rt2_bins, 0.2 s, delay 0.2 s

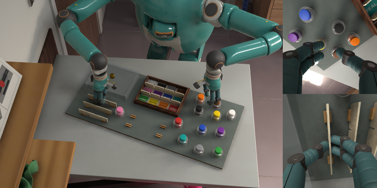R 544 -99 42, 7 0 -100, 100 6 7, 0, tips 0 -9 146, 12 8 147, -12 8 147. L 407 352 147, 0 0 -100, -66 -75 0, 22, tips 0 20 145, 12 -19 147, -12 -19 147. Base. Camera 1479 630 1577, -53 -30 -79, -45 89 -3

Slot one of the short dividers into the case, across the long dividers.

0 128 128 135 128 128 128 255 128 142 117 128 116 121 128 116 121 128 128 128 128 128 128 210 128 128 128 128 128 128 128 128 128 128 128 128
